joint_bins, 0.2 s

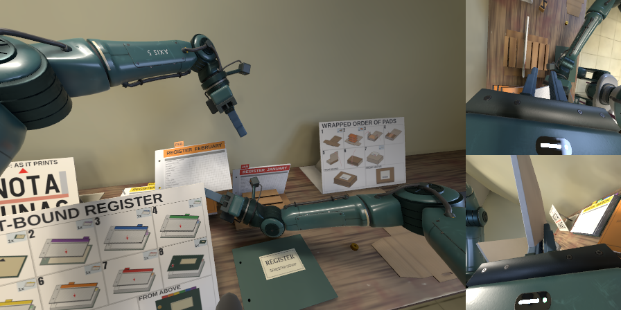R joints 75 33 -109 108 86 36 -145, 435 81 176, 32 92 23, 64 -3 -77, 5. L joints 119 9 -111 56 -30 81 -44, 523 -33 319, -15 -48 -86, -98 -3 18, 24. Torso joints 346. Base. Camera 119 -2 495, 84 -2 -54, -2 -100 0

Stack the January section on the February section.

125 101 133 106 152 114 135 0 123 126 124 135 121 108 129 55 128 128 128 128
